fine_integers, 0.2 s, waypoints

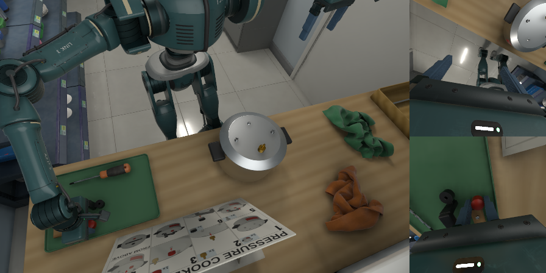R 439 -559 839, -1 0 -100, 97 -25 -1, 28. L 353 267 1209, 0 0 -100, 0 -100 0, 110. Base. Camera 677 -347 1552, -41 31 -86, 51 86 7
43928,-55882,83918,-24811,-19149,113,2844,35308,26686,120887,31410,18,-13,11000,0,0,0

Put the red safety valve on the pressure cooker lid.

43996,-55813,85117,-24852,-19054,125,0,35326,26674,120875,31412,19,-13,11000,16,34,2
